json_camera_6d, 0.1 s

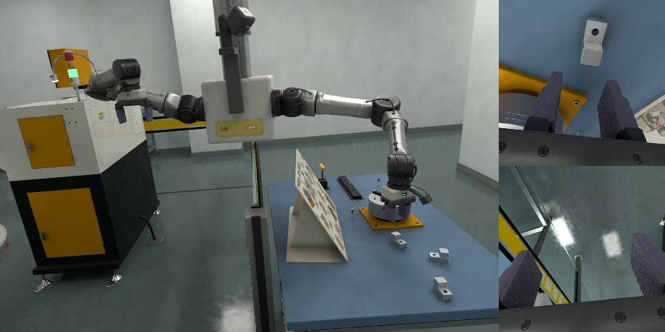R -414 -172 1214, 9 95 30, -99 4 16, 94. L 491 164 1110, 8 95 31, -96 15 -23, 40. Base. Camera 628, -9 -95 -30
{"right": {"position": [-0.414, -0.172, 1.214], "rotation": [-0.142, 0.309, -0.940, -0.986, 0.038, 0.161], "gripper": 0.094}, "left": {"position": [0.491, 0.164, 1.110], "rotation": [0.269, 0.275, -0.923, -0.960, 0.154, -0.234], "gripper": 0.040}, "base": [0.000, 0.000, 0.000]}

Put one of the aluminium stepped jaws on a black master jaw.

{"right": {"position": [-0.413, -0.172, 1.215], "rotation": [-0.142, 0.310, -0.940, -0.986, 0.038, 0.162], "gripper": 0.094}, "left": {"position": [0.491, 0.190, 1.100], "rotation": [0.302, 0.264, -0.916, -0.949, 0.169, -0.265], "gripper": 0.040}, "base": [0.000, 0.000, 0.000]}
